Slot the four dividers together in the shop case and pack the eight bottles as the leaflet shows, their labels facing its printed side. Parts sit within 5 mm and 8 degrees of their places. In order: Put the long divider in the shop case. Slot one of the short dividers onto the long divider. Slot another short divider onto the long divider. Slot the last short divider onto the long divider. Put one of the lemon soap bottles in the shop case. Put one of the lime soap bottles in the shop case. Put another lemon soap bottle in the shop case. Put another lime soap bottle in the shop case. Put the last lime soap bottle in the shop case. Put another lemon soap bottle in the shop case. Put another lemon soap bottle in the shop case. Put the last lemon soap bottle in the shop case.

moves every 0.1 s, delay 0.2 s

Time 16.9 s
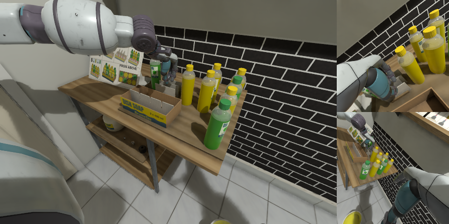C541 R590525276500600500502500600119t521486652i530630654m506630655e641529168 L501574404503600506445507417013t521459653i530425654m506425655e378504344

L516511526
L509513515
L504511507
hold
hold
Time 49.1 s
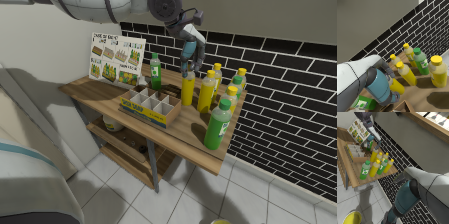C541 R590525276500600500502500600119t521486652i530630654m506630655e641529168 L521550375500600501443501418047t521476653i530408654m506407654e393482343

L532490508500467501500
L529494507501470501500e563475502
L524500506501476500500e550494508
L519506505501482500500e537507512
L511510503500489500500e523512512
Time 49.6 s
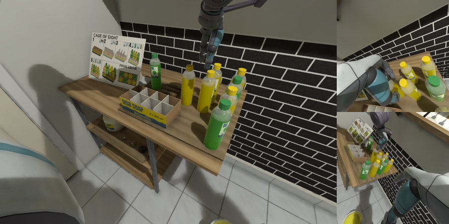C541 R590525276500600500502500600119t521486652i530630654m506630655e641529168 L536545379500600500497500400047t521476653i530408654m506407654e423467345

L505510502500495501500e511512510
L501506500
hold
hold
hold
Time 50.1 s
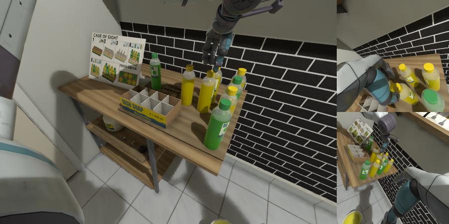C541 R590525276500600500502500600119t521486652i530630654m506630655e641529167 L540548379500600500510500401047t521476653i530408654m506407654e429471348

L500506500t500499500i500501500m500501500
L499512500t500500501i501500500m500499500
L499516500t500496500i500502500m500501500
L499517500t500499500i500501500
L499514499i499500500m500500501
